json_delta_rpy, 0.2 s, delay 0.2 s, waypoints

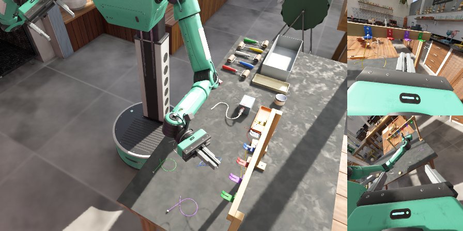R 486 -38 518, 10 88 -47, 89 -29 -35, 110. L 656 611 270, 47 88 1, 88 -47 -3, 5. Camera 1097 653 945, -63 -26 -73, -39 92 0

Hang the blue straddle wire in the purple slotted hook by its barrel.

{"right": {"position": {"x": -0.1, "y": -0.1, "z": -0.1}, "rotation": {"roll": 0.0, "pitch": -0.1, "yaw": 0.0}}, "left": {"position": {"x": 28.3, "y": 22.8, "z": 35.0}, "rotation": {"roll": -2.5, "pitch": -0.2, "yaw": 16.8}, "grip": 0.00}}
